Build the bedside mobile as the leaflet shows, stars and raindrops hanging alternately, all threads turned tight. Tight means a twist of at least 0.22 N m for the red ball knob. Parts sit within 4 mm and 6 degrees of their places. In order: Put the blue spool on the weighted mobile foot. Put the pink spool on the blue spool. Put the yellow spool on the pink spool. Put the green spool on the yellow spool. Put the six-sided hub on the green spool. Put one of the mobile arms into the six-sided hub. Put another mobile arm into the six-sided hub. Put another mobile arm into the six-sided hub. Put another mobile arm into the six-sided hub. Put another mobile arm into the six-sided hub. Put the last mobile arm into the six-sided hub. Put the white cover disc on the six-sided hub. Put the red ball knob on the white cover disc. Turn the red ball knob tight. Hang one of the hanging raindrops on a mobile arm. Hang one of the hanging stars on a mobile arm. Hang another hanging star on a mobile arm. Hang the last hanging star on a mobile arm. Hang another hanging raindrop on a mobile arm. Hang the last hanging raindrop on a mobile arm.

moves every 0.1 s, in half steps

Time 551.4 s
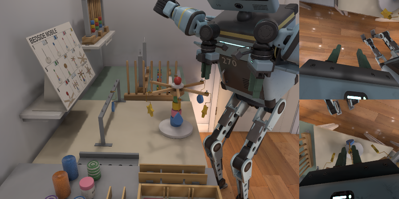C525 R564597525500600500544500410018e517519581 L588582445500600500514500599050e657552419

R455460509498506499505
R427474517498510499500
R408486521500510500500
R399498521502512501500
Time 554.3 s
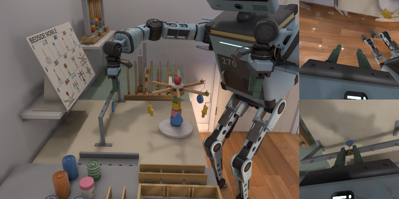C525 R452621540500600500495500400023e503551597 L588583445500600500514500599050e657553419

R499524502
R500522500
R500514500500500500477
R500508500
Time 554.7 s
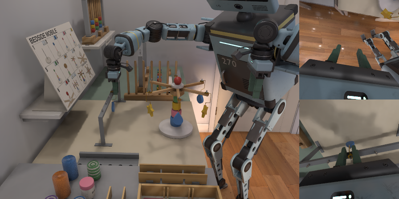C525 R452625540500600500494500400011e503553596 L588583445500600500514500599050e657553419

hold
R500502500
hold
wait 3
R500486500
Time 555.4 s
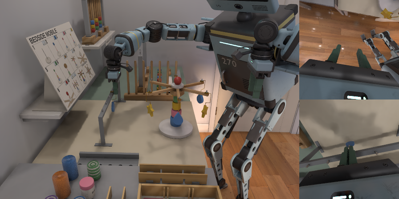C525 R452625540500600500494500400003e503553596 L588583445500600500514500599050e657553419

R503472500
R514466499
R527472499
R537474497500496500500
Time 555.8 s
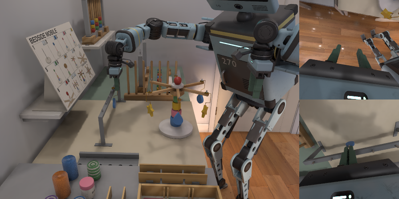C525 R455619540500600500494500400003e503549599 L588583445500600500514500599050e657553419

R542478497500488500500
R544480495500470500500
R541480493500454500500
R539478492500438500500
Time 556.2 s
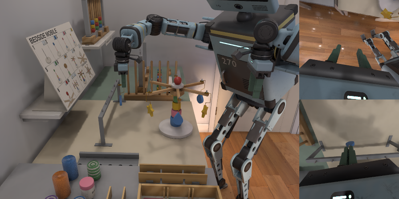C525 R464614539499600500516500401003e503545605 L588583445500600500514500599050e657553419

R539476492500426500500
R538478490500420500500e502486507
R533480492500420500500
R529480491500420500500
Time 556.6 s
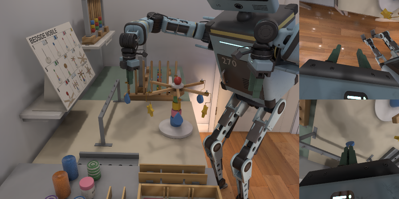C525 R473609537499600499568500427003e504542607 L588582445500600500514500599050e657552419

R529482491500420500500
R529482491500420500500
R529482491500420500500
R529484491500420500500e501492498
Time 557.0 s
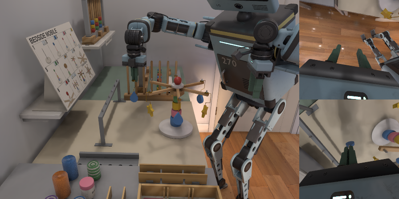C525 R479605535500600499598500479003e504542609 L588583445500600500514500599050e657553419

R529484491502420501500e501492496
R529484491502420501500e501494498
R529486491501422498500e501496498
R526486491501426498500e501496498
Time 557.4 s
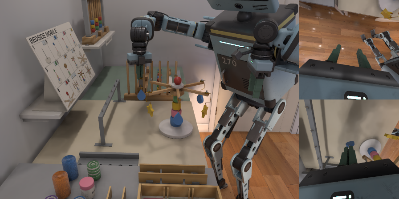C525 R485602534500600499595501532003e504541608 L588582445500600500514500599050e657552419

R525490493500432500500e500500497
R523492491500442500500e501496498
R519494493500452500500e500500497
R515494495500462500500e500500497
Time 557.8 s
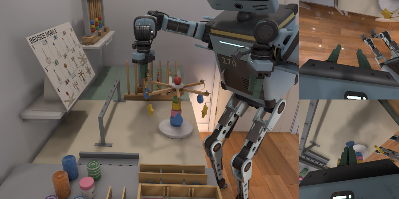C525 R490599532500600500566500575003e504540607 L588582445500600500514500599050e657552419

R511500496500472500500
R507500498500486500500
R503498500500496500500
hold
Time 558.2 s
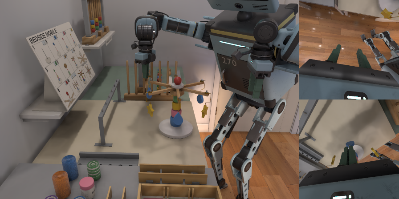C525 R492599531500600500555500583003e504540607 L588583445500600500514500599050e657552419

hold
R505500494
R512500489
R513502488502498501500
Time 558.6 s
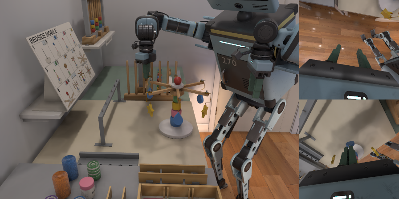C525 R493599530500600500555500583003e504540606 L588583445500600500514500599050e657552419

R510506488
R507512492
R501518498
R500520500
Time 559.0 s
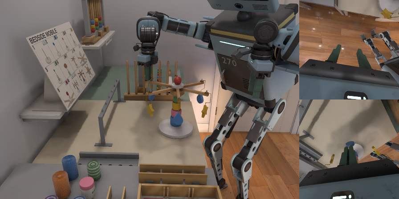C525 R495602528500600500555500584003e504541605 L588583444500600500514500599050e657552419

R500518500
R500510500
hold
hold
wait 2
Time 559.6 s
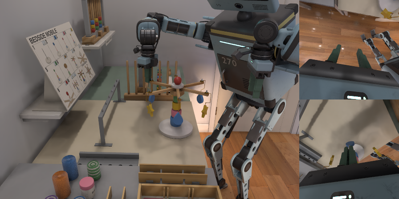C525 R495604528500600500555500584003e504542605 L588583445500600500514500599050e657552419

R500502500500500500515
hold
hold
hold
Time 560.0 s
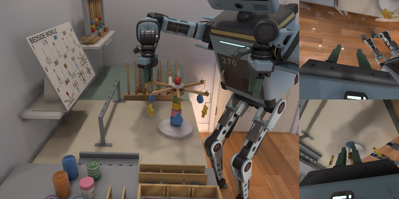C525 R495604528500600500555500584018e504542605 L588583445500600500514500599050e657552419

R500486500
R500466500
R500442506497502495540
R504420514491508486540
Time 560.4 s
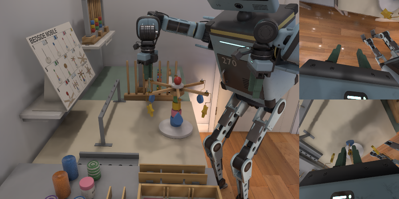C525 R495597529501600499555500583026e504540606 L588583444500600500514500599050e657552419

R506406524484516478540e507474543
R509402532480520472540e510476559
R511402536474524469540
R510404538469526468540
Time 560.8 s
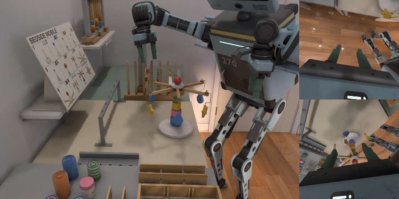C525 R497576535519597482567501574084e506536618 L588582444500600500514500599050e657552419

R507418532472522471526
R503438524479516479500
R504464514488510487500
R502486504
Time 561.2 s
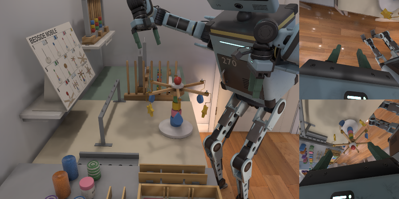C525 R498562541531588464576500564110e508537629 L588583445500600500514500599050e657552419

hold
R500500500500500500500
hold
hold
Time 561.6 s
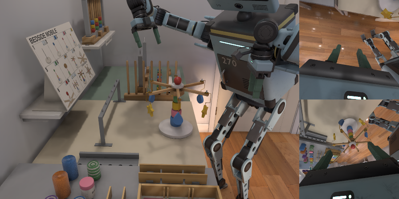C525 R498561541531588463577500564110e508537629 L588583445500600500514500599050e657552419

hold
hold
hold
hold
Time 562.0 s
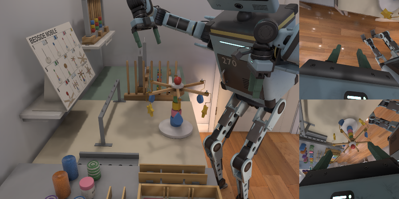C525 R498561541531588463577500564110e508537629 L588583445500600500514500599050e657552419

hold
hold
hold
hold
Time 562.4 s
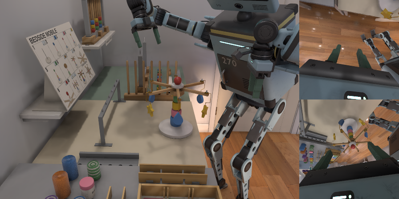C525 R498562541531588463577500564110e508537629 L588583445500600500514500599050e657552419

done
